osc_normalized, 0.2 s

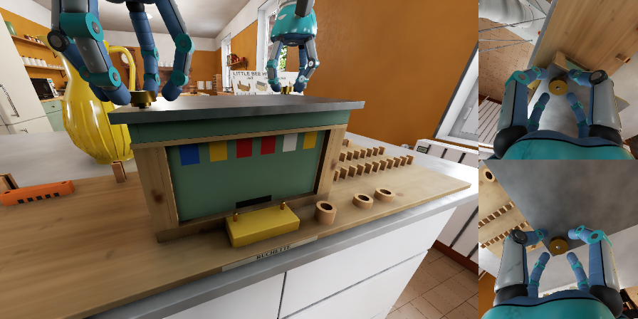R 509 -239 203, 0 1 -100, 93 36 0, 46, tips 0 -30 123, 29 0 123, 0 30 123, -30 0 123. L 367 15 204, -1 0 -100, 24 97 0, 46, tips 0 29 123, 30 0 123, 0 -30 123, -29 0 123. Base. Head -17 24. Camera 165 -27 209, 87 -27 -41, -30 -96 0

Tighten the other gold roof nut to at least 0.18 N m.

[0.000, 0.000, 0.000, 0.001, 0.006, 0.020, 0.26, 0.000, 0.000, 0.000, 0.000, 0.000, 0.000, 0.000, 0.000, 0.000, 0.000, 0.000, 0.000, 0.000, 0.000, 0.000, 0.000, 0.000, 0.012, 0.27, 0.000, 0.000, 0.000, 0.000, 0.000, 0.000, 0.000, 0.000, 0.000, 0.000, 0.000, 0.000, 0.000, 0.000, 0.000, 0.000, 0.000]
